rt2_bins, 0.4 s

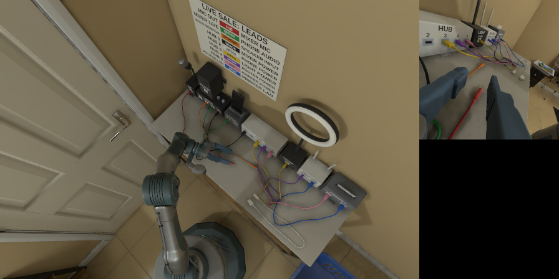R 545 43 902, 11 -94 -31, -98 -15 12, 40. Base. Camera 273 -178 2046, 27 28 -92, 45 -88 -14

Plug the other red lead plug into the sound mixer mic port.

0 130 123 114 129 119 121 198 128 128 128
